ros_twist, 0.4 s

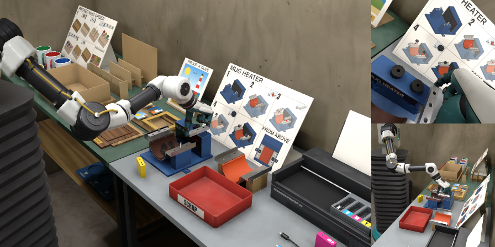R 489 -542 131, 0 1 -100, 95 -32 0, 59, tips 15 -3 125, 15 96 126, 6 45 63, -10 42 56, -22 42 51. Base. Camera -768 -1303 952, 74 48 -48, 54 -84 0

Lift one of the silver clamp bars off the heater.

twist: {linear: {x: 0.051, y: -0.013, z: -0.036}, angular: {x: 0.00, y: 0.00, z: 0.00}}
gripper: {position: 0.043}
thumb: {thumb_x: 0.000, thumb_y: 0.000, thumb_z: 0.000}
index: {index_x: 0.000, index_y: 0.000, index_z: 0.000}
middle: {middle_x: 0.000, middle_y: 0.000, middle_z: 0.000}
ring: {ring_x: 0.000, ring_y: 0.000, ring_z: 0.000}
little: {little_x: 0.000, little_y: 0.000, little_z: 0.000}
cmd_vel: {linear: {x: 0.000, y: 0.000}, angular: {z: 0.000}}
